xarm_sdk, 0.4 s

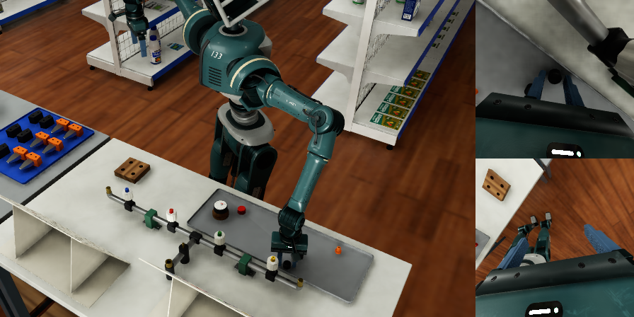R 300 -296 1226, 0 0 -100, 0 -100 0, 110. L 138 637 862, -1 0 -100, 85 -53 -1, 36. Base. Camera 721 1441 2127, -34 -68 -65, -90 44 1
right.set_servo_cartesian([300.0, -296.4, 1225.8, 179.9, 0.3, 0.0])
right.set_gripper_position(850)
left.set_servo_cartesian([137.9, 637.4, 862.2, -179.7, 0.1, 57.8])
left.set_gripper_position(276)
base.move(0.0, 0.0, 0.0)

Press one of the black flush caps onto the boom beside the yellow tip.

right.set_servo_cartesian([299.9, -296.5, 1225.7, 179.9, 0.3, 0.0])
left.set_servo_cartesian([137.8, 637.6, 858.7, -179.7, 0.0, 57.8])
base.move(-0.1, 0.0, 0.0)
